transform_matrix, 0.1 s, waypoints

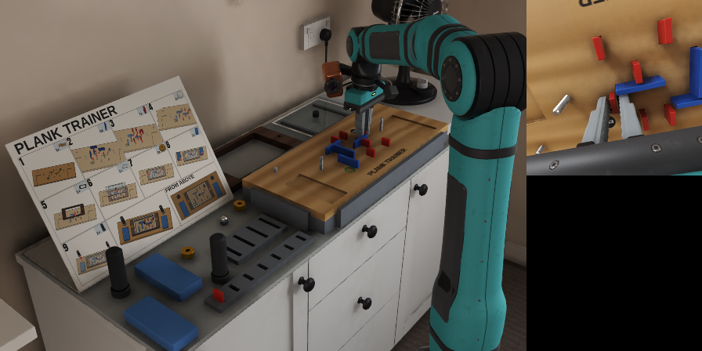R 635 -145 81, 0 0 -100, -41 91 0, 15. Camera -563 661 792, 79 -35 -50, -42 -91 -3
matrix: -0.911 -0.413 0.000 0.635 -0.413 0.911 0.002 -0.145 -0.001 0.002 -1.000 0.081; gripper: 0.015

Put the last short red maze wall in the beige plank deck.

matrix: -0.913 -0.408 0.000 0.633 -0.408 0.913 0.001 -0.142 0.000 0.001 -1.000 0.104; gripper: 0.016
